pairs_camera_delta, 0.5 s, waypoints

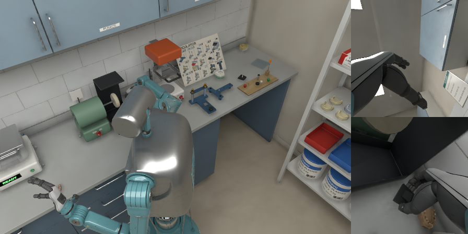R -305 -118 1972, 4 71 70, -91 -26 31, 46, tips 15 17 124, 24 78 125, 6 77 125. L -590 299 1147, -97 -24 -3, -20 75 63, 96, tips 15 12 123, 21 -106 124, 4 -106 125. Base. Camera 2232, -3 -72 -70

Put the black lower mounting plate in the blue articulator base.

R: position x=+118 y=+89 z=-134 rotation rx=+0.0 ry=-0.4 rz=-0.3 grip=-15 thumb thumb_x=+2 thumb_y=+29 thumb_z=-7 index index_x=-2 index_y=-16 index_z=-3 middle middle_x=+0 middle_y=-14 middle_z=-4 | L: position x=+0 y=+0 z=+0 | base forward=+0 left=+0 turn_left=+0.0
